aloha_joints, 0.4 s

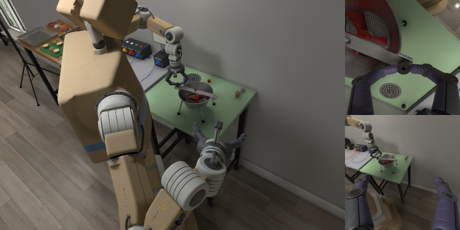R joints -5 57 54 133 -84 34 173, 301 -301 465, 44 80 -41, 84 -53 -12, 126, tips 0 -74 146, 0 74 147. L joints 75 55 -98 107 -73 -14 124, 326 355 152, 1 0 -100, -96 28 -1, 20, tips 0 20 129, 0 -16 130. Torso joints 695. Base. Camera 96 -765 1046, 11 70 -70, 96 -25 -10
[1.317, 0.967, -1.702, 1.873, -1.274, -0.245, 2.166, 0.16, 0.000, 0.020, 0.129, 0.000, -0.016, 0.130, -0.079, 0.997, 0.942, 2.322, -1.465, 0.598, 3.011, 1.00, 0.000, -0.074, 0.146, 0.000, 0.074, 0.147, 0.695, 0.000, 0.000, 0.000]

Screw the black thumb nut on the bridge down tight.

[1.370, 0.960, -1.793, 1.879, -1.221, -0.233, 1.277, 0.04, 0.000, 0.003, 0.121, 0.000, 0.009, 0.114, -0.084, 0.991, 0.939, 2.321, -1.466, 0.593, 3.001, 1.00, 0.000, -0.074, 0.146, 0.000, 0.074, 0.147, 0.698, 0.000, 0.000, -0.001]
